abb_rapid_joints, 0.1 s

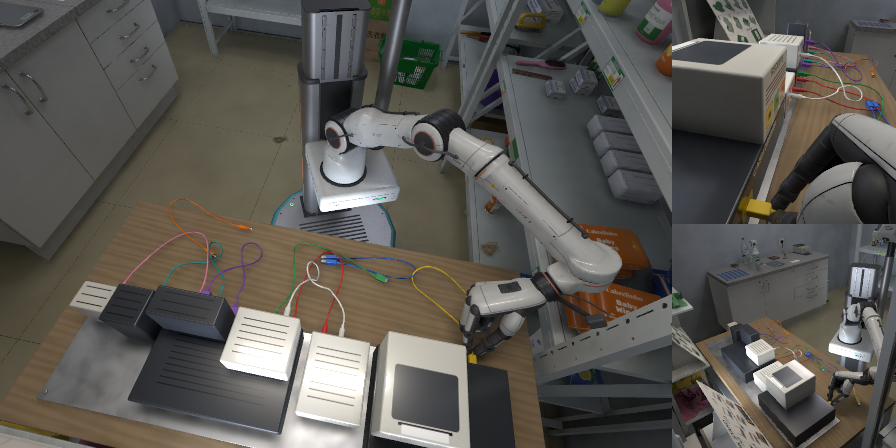R joints -27 52 50 -86 121 116, 761 122 48, 44 -28 -85, -48 -87 4, 0, tips 20 57 176, 23 78 179, 9 64 89, -14 60 80, -31 59 72. Torso joints 343. Base. Camera 866 -270 810, -54 18 -82, 23 97 5
MoveAbsJ [-26.5,51.5,50.4,-86.3,121.0,116.0], vmax, fine, tool0;
g_MoveTo 0.0;
Set_thumb [19.6,57.0,176.0];
Set_index [23.1,78.0,179.1];
Set_middle [9.2,64.1,89.0];
Set_ring [-14.0,60.0,79.7];
Set_little [-31.1,59.5,72.3];
Set_torso [342.5];
Set_base [0.0,0.0,0.0];

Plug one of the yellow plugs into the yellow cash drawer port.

MoveAbsJ [-26.0,52.2,49.3,-86.6,120.1,115.8], vmax, fine, tool0;
Set_thumb [23.6,74.2,169.9];
Set_index [26.8,57.0,171.2];
Set_middle [9.2,64.1,88.9];
Set_ring [-14.2,60.3,79.3];
Set_little [-30.6,59.5,72.3];
Set_base [0.1,0.0,0.0];
